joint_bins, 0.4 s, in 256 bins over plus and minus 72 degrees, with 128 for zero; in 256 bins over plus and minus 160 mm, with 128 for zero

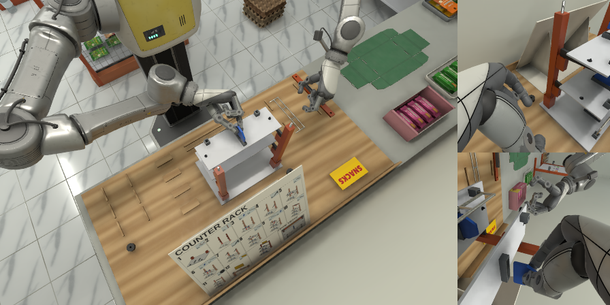R joints 84 56 -100 137 -8 -53 34, 562 -2 1087, 89 5 -46, -4 100 5, 0, tips 17 43 134, 18 57 135, 7 49 68, -11 46 60. L joints 101 84 -133 110 -8 20 136, 557 258 1006, -27 -46 -84, -91 40 7, 29, tips 15 -20 122, 16 -82 123, 7 -47 80, -11 -44 71. Torso joints 732. Base. Camera 832 -191 1701, -33 19 -92, 54 84 -2

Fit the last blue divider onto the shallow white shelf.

126 128 128 128 126 128 129 0 128 128 128 128 128 128 128 128 128 128 128 128 128 128 128 128 128 128 128 70 128 128 128 128 128 128 128 128 128 128 128 128 128 128 128 128
